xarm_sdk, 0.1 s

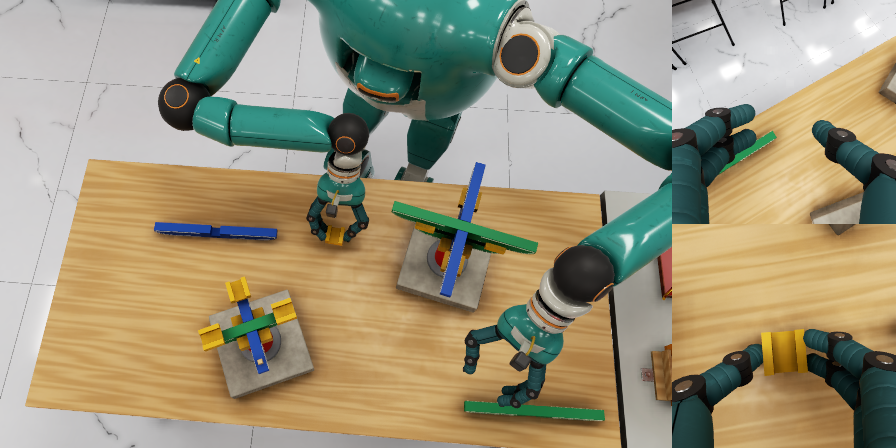R 418 48 47, 43 11 -89, 26 -97 0, 30, tips 0 -23 145, 12 23 146, -12 24 146. L 582 397 240, 57 -11 -81, -18 -98 0, 46, tips 0 32 145, 12 -32 147, -12 -31 147. Base. Camera 786 254 1168, -32 -18 -93, -47 89 -1
right.set_servo_cartesian([417.6, 48.2, 46.9, 179.9, -26.6, 15.1])
right.set_gripper_position(201)
right.move_thumb(0.0, -23.3, 144.7)
right.move_index(11.5, 23.2, 145.9)
right.move_middle(-11.5, 23.8, 146.4)
left.set_servo_cartesian([582.4, 397.0, 240.0, -180.0, -35.8, -10.6])
left.set_gripper_position(313)
left.move_thumb(0.0, 32.2, 145.0)
left.move_index(11.5, -31.5, 146.8)
left.move_middle(-11.5, -31.0, 146.5)
base.move(0.0, 0.0, 0.0)

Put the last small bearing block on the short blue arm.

right.set_servo_cartesian([439.4, 49.7, 86.9, 179.9, -26.6, 17.1])
right.set_gripper_position(101)
right.move_thumb(0.0, -18.1, 143.5)
right.move_index(11.5, 18.3, 144.9)
right.move_middle(-11.5, 18.9, 145.3)
left.set_servo_cartesian([582.3, 396.6, 240.1, -179.9, -35.8, -10.6])
left.set_gripper_position(311)
left.move_thumb(0.0, 32.3, 145.0)
left.move_index(11.5, -31.6, 146.8)
left.move_middle(-11.5, -31.2, 146.5)
base.move(0.0, 0.1, 0.0)
